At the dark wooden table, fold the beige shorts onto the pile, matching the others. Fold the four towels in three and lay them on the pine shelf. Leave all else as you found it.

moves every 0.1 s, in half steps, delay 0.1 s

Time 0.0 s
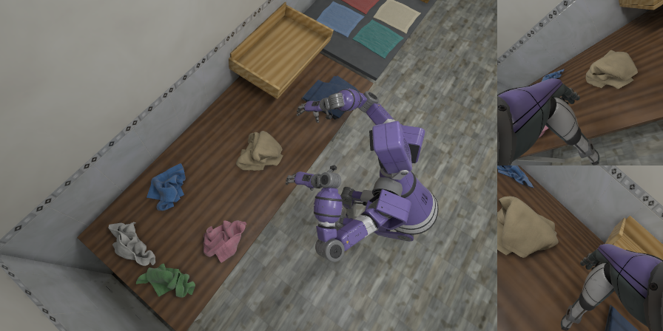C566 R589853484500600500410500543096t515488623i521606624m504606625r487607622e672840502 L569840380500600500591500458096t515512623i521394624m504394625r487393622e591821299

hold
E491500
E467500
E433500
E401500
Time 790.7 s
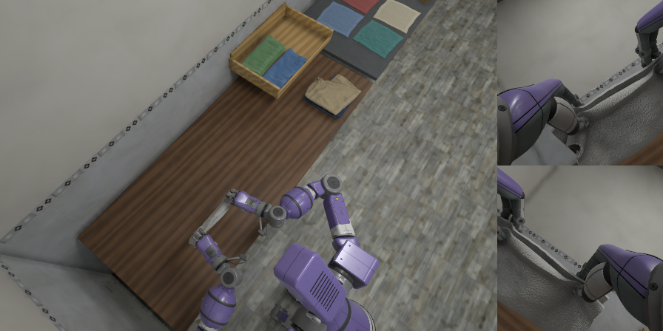C566 R484803347437570534439428532003t515537624i521554627m505555626r488549619e592804362 L456803311452570553546572448001t520461624i525443627m504447624r488452619e464806203

B502485500
B503484500
B503483500
L499500498 B503482500
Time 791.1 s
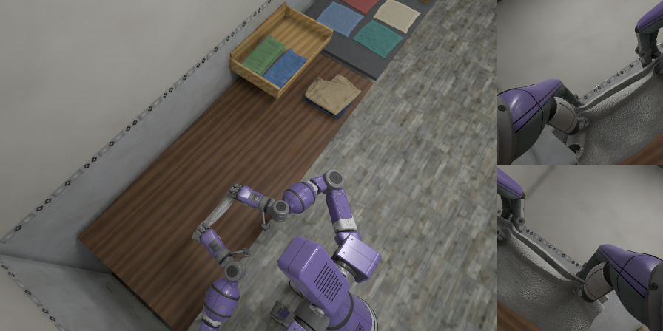C566 R487803353437570534439428532003t515537624i521554627m505555626r488549619e595804368 L459803317452570553546572448001t520461624i525443627m504447624r488452619e467806208

B503480500
B504479500
B504478500
B504477500
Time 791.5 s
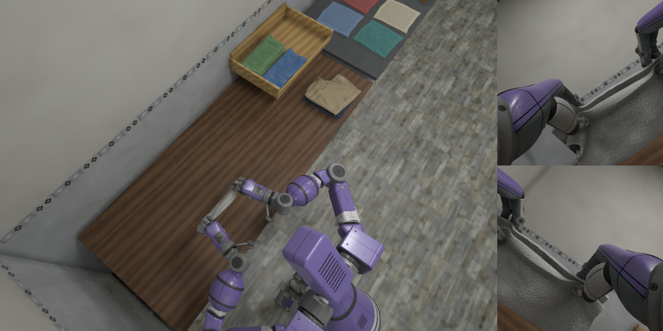C566 R491803361437570534439428532003t515537624i521554627m505555626r488549619e599804375 L464803324452570553546572448001t520461624i525443627m504447624r488452619e471806216

B504476500
B504475500
B504473500
B504472500
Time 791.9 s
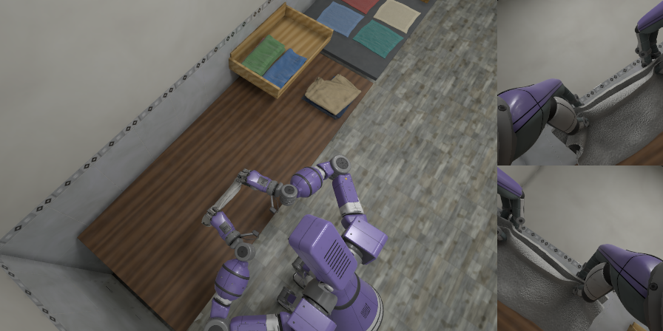C566 R497803372437570534438428532003t515537624i521554627m505555626r488549619e606804388 L470803335452570553546572448001t520461624i525443627m504447624r488452619e478806228

B505471500
B505470500
B505469500
B505468500
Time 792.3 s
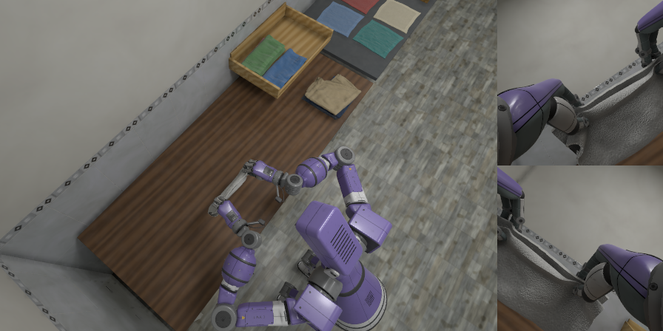C566 R503803382437570534438428532003t515537624i521554627m505555626r488549619e611804396 L475803346452570553547572448001t520461624i525443627m504447624r488452619e482806237

B506467500
B506466500
B506466500
B506466499
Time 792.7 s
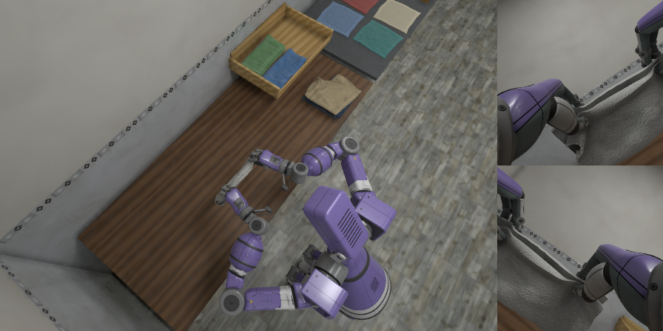C566 R510803395437570534438428533003t515537624i521554627m505555626r488549619e618804409 L482803359452570553546572448001t520461624i525443627m504447624r488452619e489806250

B506464500
B506464500
B506462500
B506463500
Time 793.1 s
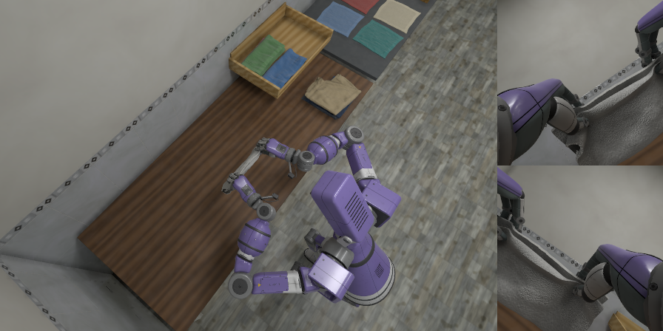C566 R519803411437570534439428533003t515537624i521554627m505555626r488549619e627804427 L491803375452570553546572448001t520461624i525443627m504447624r488452619e499806268

B506462500
B506462500
B506462500
B507460500
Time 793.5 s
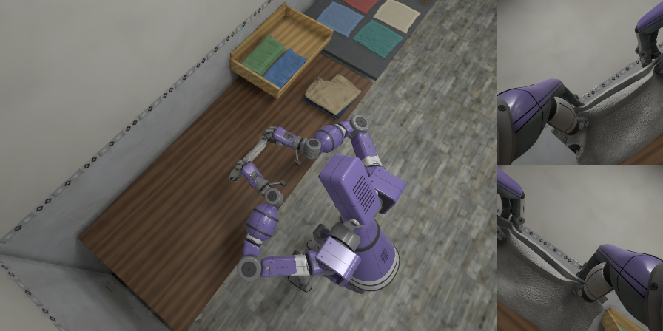C566 R526803424437570534438428532003t515537624i521554627m505555626r488549619e634804438 L498803388452570553546572448001t520461624i525443627m504447624r488452619e505806279

B507460500
B507459500
B506460500
B507460500
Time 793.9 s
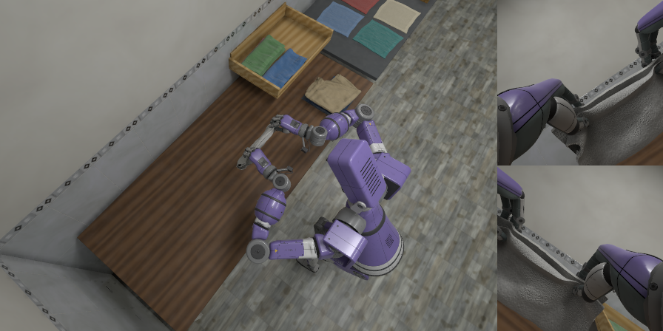C566 R535803440437570534439428533003t515537624i521554627m505555626r488549619e642804454 L507803404452570553546572448001t520461624i525443627m504447624r488452619e514806295

B507460500
B507459499
B506459499
B507459500
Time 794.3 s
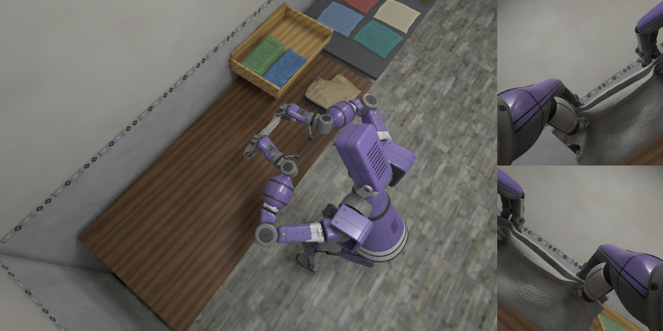C566 R545803458437570534439428533003t515537624i521554627m505555626r488549619e653804474 L517803422452570553546572448001t520461624i525443627m504447624r488452619e525806315

B507460500
B507459500
B506460500
B507460500
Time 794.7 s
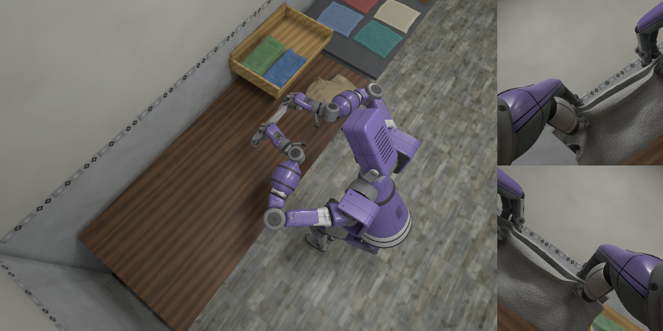C566 R554803474437570534439428533003t515537624i521554627m505555626r488549619e662804490 L526803438452570553546572448001t520461624i525443627m504447624r488452619e534806331

B507461500
B507460500
B506461500
B506461500
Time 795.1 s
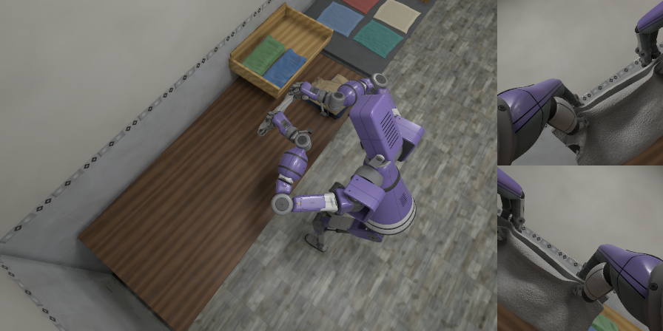C566 R561803488437570534439428533003t515537624i521554627m505555626r488549619e668804502 L533803452452570553546572448001t520461624i525443627m504447624r488452619e540806343

B506462500
B506463500
B506463500
B506464500
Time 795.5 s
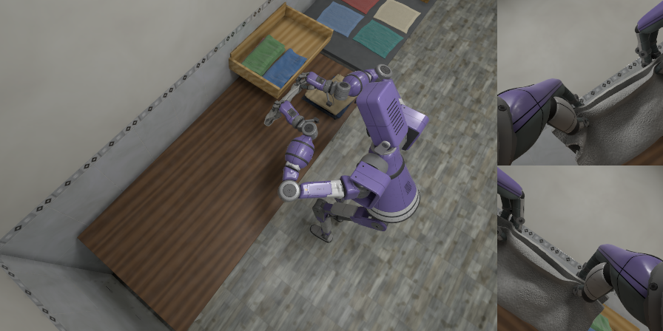C566 R569803503437570534439428533003t515537624i521554627m505555626r488549619e677804517 L541803467452570553546572448001t520461624i525443627m504447624r488452619e548806358

B506464500
B506464500
B506466500
B506466500
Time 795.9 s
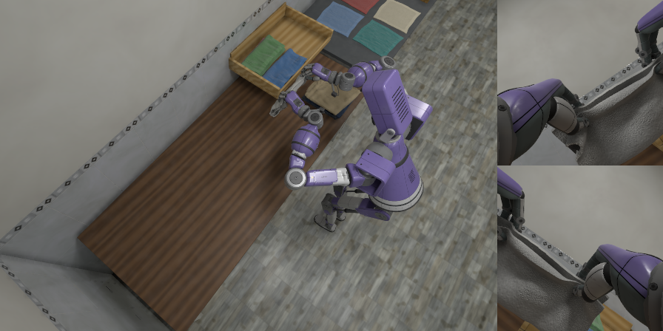C566 R578803519437570534439428533003t515537624i521554627m505555626r488549619e686804535 L550803483452570553546572448001t520461624i525443627m504447624r488452619e558806375

B505468500
B505468500
B505469500
B505470500
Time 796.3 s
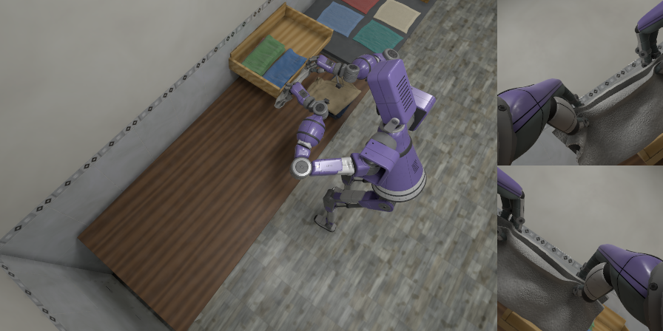C566 R584803530437570534439428533003t515537624i521554627m505555626r488550619e692804544 L556803494452570553546572448001t520461624i525443627m504447624r488452619e563806385

B505471500
B505472500
B505474500
B504474499
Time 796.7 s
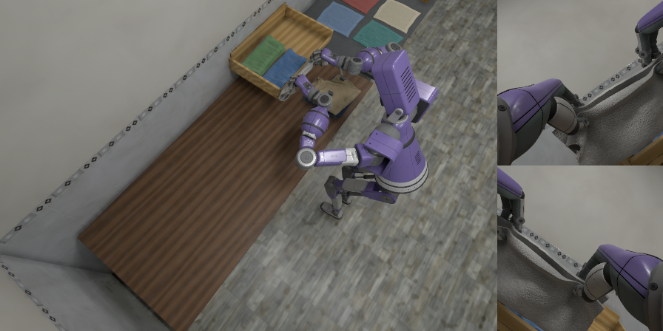C566 R591803543437570534439428533003t515537624i521554627m505555626r488549619e699804558 L563803507452570553546572448001t520461624i525443627m504447624r488452619e571806399

B504475500
B504476500
R500500500 B504478500
B503479500
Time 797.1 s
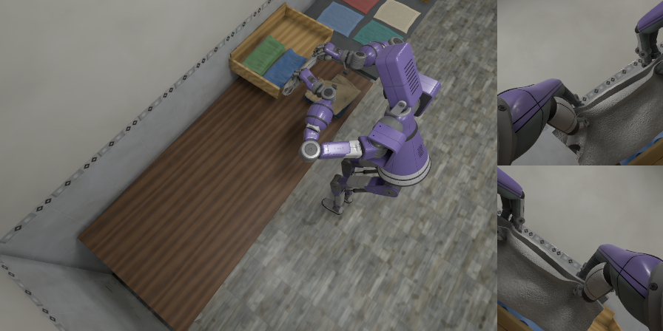C566 R596803552437570534439428533003t515537624i521554627m505555626r488549619e705804568 L568803516452570553546572448001t520461624i525443627m504447624r488452619e576806408

B503480500
B503481500
B503482500
B503484500
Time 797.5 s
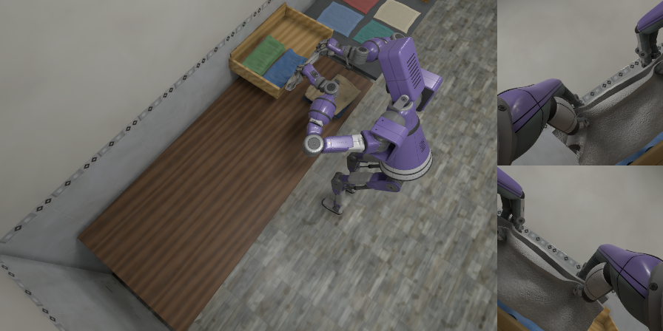C566 R600803559437570534439428533003t515537624i521554627m505555626r488549619e709804575 L573803523452570553546572448001t520461624i525443627m504447624r488452619e580806416

B503485500
B502487500
B502488500
B502489500
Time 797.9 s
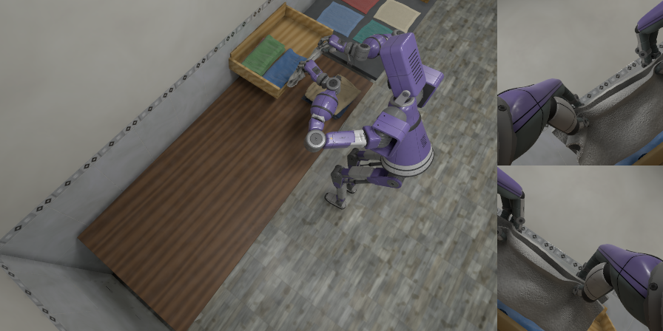C566 R603803564437570534439428533003t515537624i521554627m505555626r488549619e711804579 L575803528452570553546572448001t520461624i525443627m504447624r488452619e582806420

B502491500
B501492500
B501494500
B501495500
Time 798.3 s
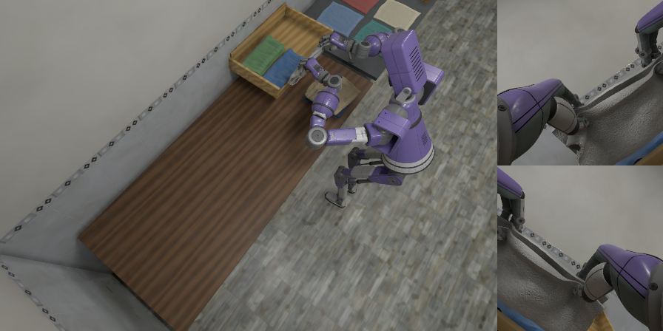C566 R605803568437570534439428533003t515537624i521554627m505555626r488549619e713804583 L577803532452570553546572448001t520461624i525443627m504447624r488452619e584806424

B500496500
hold
hold
hold
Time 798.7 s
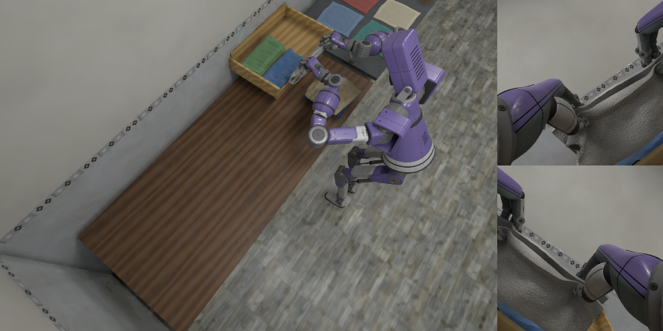C566 R606803569437570534439428533003t515537624i521554627m505555626r488549619e714804584 L578803533452570553546572448001t520461624i525443627m504447624r488452619e585806425

hold
hold
hold
hold
